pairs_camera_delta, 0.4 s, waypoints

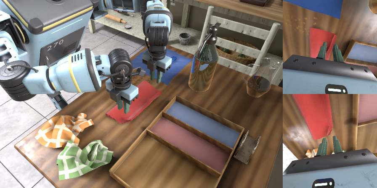R -68 53 791, -1 71 70, 79 44 -43, 21. L 62 -67 911, 0 70 72, 79 44 -42, 22. Base. Camera 1446, 0 -71 -71

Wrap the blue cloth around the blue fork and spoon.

R: position x=-1 y=-4 z=-2 rotation rx=+0.1 ry=+0.1 rz=+0.0 | L: position x=-2 y=-4 z=-2 rotation rx=+0.1 ry=+0.0 rz=+0.0 | base forward=+1 left=+0 turn_left=+0.0
